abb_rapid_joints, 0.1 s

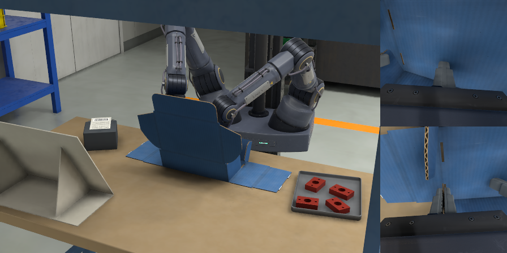R joints -7 27 -4 102 -31 44 34, 498 -216 49, 20 -4 -98, 19 98 0, 3. L joints -18 56 14 77 -16 45 24, 529 -102 16, 6 -37 -93, 23 91 -35, 0. Torso joints 410. Base. Camera 2113 363 860, -88 -28 -39, -29 96 -1
T_ROB_R: MoveAbsJ [-7.4,27.1,-3.8,102.5,-30.8,44.0,34.1], vmax, fine, tool0;
T_ROB_R: g_MoveTo 3.0;
T_ROB_L: MoveAbsJ [-18.5,56.4,13.9,76.5,-16.5,45.4,24.1], vmax, fine, tool0;
T_ROB_L: g_MoveTo 0.0;
Set_torso [410.3];
Set_base [0.0,0.0,0.0];

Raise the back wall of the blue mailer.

T_ROB_R: MoveAbsJ [-7.2,27.6,-3.6,102.4,-30.6,44.4,33.5], vmax, fine, tool0;
T_ROB_R: g_MoveTo 4.2;
T_ROB_L: MoveAbsJ [-18.5,57.3,13.3,76.6,-17.0,44.4,24.2], vmax, fine, tool0;
T_ROB_L: g_MoveTo 0.2;
Set_torso [409.2];
Set_base [0.2,0.0,0.0];
